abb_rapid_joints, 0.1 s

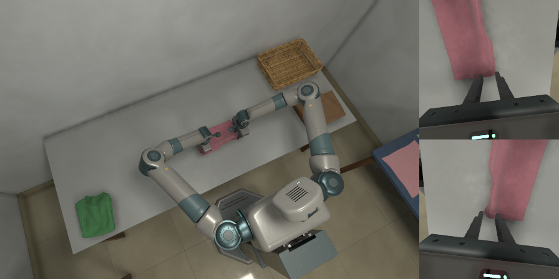R joints 94 26 -122 106 85 -60 -10, 555 -119 74, 0 0 -100, 100 1 0, 36. L joints 93 27 -120 106 84 -62 -9, 555 122 75, 0 0 -100, -100 0 0, 36. Torso joints 777. Base. Camera 149 310 1519, 29 -16 -94, -42 -91 3
T_ROB_R: MoveAbsJ [94.5,25.7,-122.0,105.9,85.0,-59.7,-9.9], vmax, fine, tool0;
T_ROB_R: g_MoveTo 35.6;
T_ROB_L: MoveAbsJ [93.4,26.5,-120.4,106.2,84.0,-61.5,-9.2], vmax, fine, tool0;
T_ROB_L: g_MoveTo 36.1;
Set_torso [777.2];
Set_base [0.0,0.0,0.0];

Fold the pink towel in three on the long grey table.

T_ROB_R: MoveAbsJ [94.2,25.7,-121.9,105.8,84.9,-59.8,-6.5], vmax, fine, tool0;
T_ROB_L: MoveAbsJ [93.2,26.6,-120.2,106.1,83.9,-61.6,-5.9], vmax, fine, tool0;
